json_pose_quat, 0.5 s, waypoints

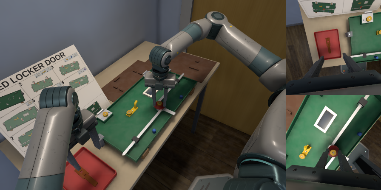R 528 -9 47, 0 0 -100, -85 -52 0, 38. L 525 399 128, 0 0 -100, 9 -100 0, 80. Camera 166 491 686, 50 -53 -69, -76 -65 -5
{"right": {"position": [0.528, -0.009, 0.047], "rotation": [0.002, 0.873, -0.488, 0.000], "gripper": 0.038}, "left": {"position": [0.525, 0.399, 0.128], "rotation": [0.001, 0.999, 0.044, 0.000], "gripper": 0.080}}

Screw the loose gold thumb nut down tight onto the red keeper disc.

{"right": {"rotation": [0.001, 0.988, 0.155, 0.000]}, "left": {"rotation": [0.000, 0.999, 0.044, -0.001]}}
